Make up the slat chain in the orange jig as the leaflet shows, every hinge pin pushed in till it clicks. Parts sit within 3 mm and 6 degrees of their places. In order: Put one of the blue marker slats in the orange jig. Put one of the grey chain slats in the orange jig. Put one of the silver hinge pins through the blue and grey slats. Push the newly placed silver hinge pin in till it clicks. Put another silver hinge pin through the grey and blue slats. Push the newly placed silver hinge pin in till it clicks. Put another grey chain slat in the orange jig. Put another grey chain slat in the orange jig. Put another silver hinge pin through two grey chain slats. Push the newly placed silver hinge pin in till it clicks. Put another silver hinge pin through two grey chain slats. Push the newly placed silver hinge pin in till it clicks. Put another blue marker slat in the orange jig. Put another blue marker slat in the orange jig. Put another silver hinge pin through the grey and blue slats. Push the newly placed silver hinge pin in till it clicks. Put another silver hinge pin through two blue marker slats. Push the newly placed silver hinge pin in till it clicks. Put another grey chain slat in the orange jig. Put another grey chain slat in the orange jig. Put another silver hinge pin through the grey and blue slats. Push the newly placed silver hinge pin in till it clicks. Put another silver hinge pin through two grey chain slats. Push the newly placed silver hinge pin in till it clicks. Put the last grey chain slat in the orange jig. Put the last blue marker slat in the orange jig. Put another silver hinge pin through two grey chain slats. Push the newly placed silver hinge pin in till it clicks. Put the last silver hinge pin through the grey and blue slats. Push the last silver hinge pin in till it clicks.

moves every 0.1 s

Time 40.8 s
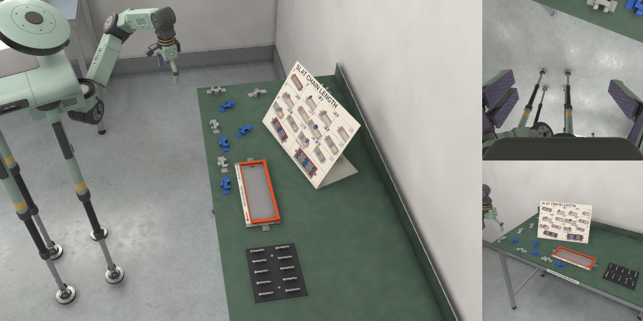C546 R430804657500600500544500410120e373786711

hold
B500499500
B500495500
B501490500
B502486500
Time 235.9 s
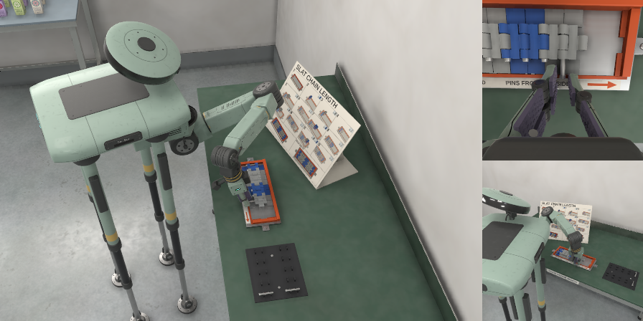C546 R502857541528596505516500401015e524803620

hold
R498500500500500501500
R490500498499501508500
R482500496497501515500
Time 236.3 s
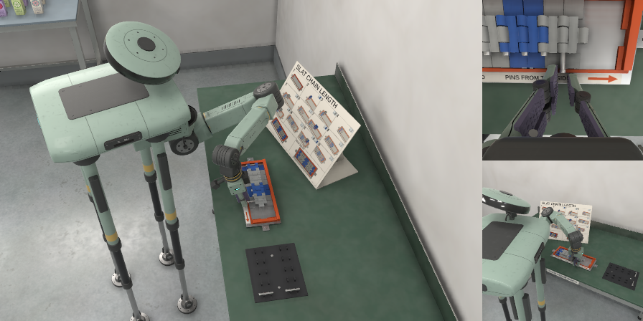C546 R499857541520598503515500401014e524804620

R489499492497501518500
R500497489497501517500
R507498492498501511500
R510500498
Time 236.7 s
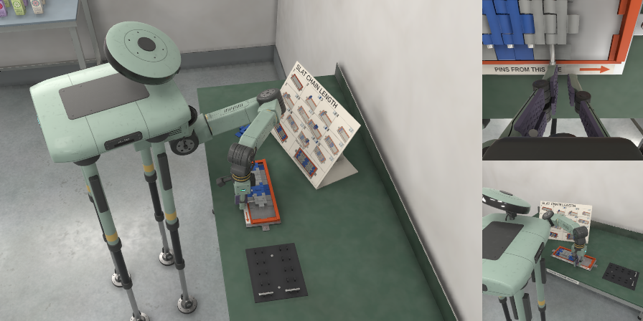C546 R499856538501600500514500401014e527812622

R513500502
R516500503
R516500503
R515501503e497495507
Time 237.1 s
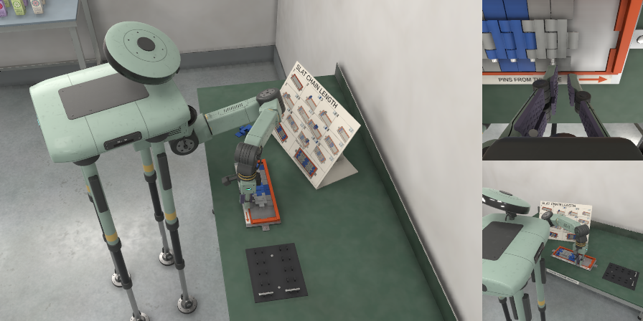C546 R504856538499600500514500401014e527814624

R510501502e497494505
Re498495503
hold
hold
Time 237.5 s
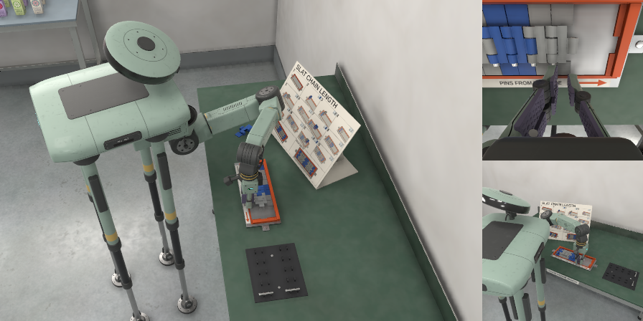C546 R505856539499600500514500401014e526812625

R500498500
R496494500501499499500
R494484507501498499500
R495475516500496499540
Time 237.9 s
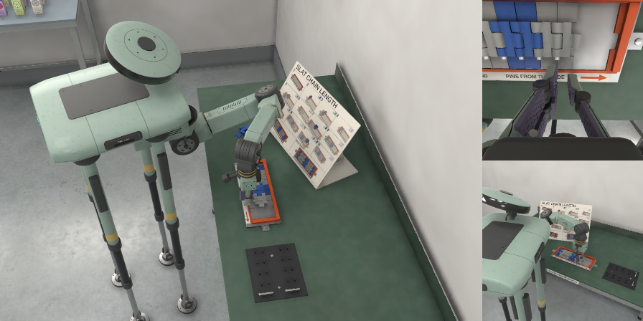C546 R503851541500600500517500401014e526810625

R496479533500491500540
R495490547500486500540
R493497559500483500537
R492499564500482500500e458497570
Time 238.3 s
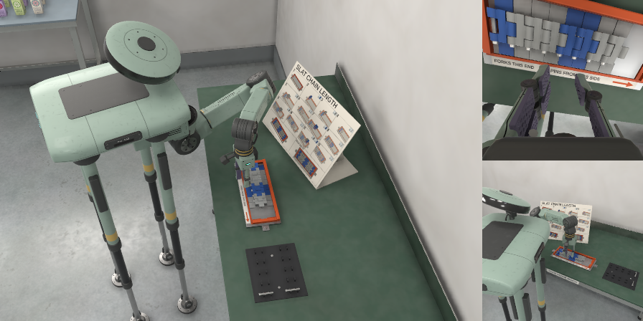C546 R501847561501600499536499407040e518809644

R492500566501481501500e448497571
R491501567501481501500
R492501565501481501500
R493501564501481500500
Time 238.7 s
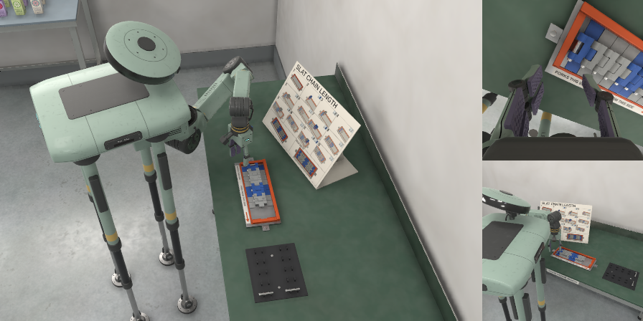C546 R497847589500600499561499421056e495813672

R492500564501481500500
R492500564501482501500e421516540
R493501565501482501500e399499533
R494500564501481500500e391487518
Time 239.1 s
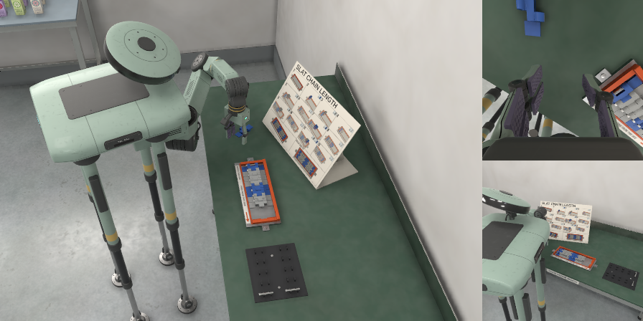C546 R494847616500600499580499440056e461820690

R496500566501480500500e392481503
R498500567501481500500e401475488
R501500567501481500500e420472479
R504500567501481500500e440472476
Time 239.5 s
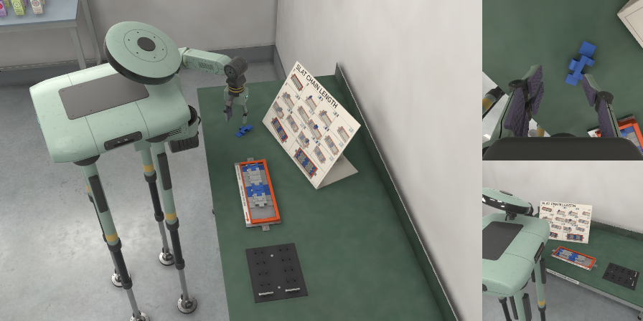C546 R494847645500600499594500465056e420811687

R509499566501481500500e467480483
R514500565501481500500e487492493
R520500563501481499500e504497500
R527500562501481499500
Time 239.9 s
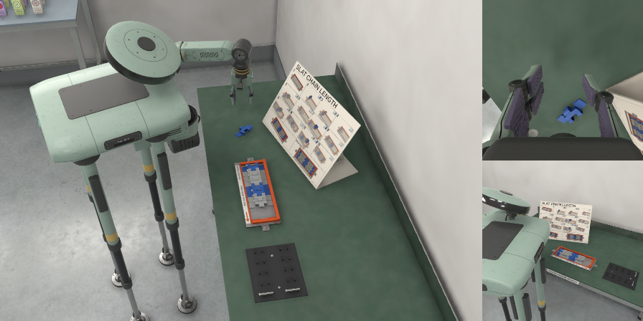C546 R499847669500600499599500489056e413807683

R535500555502481500500
R543501550502481500500
R551501541501481500500
R557500535501481499500e557500508
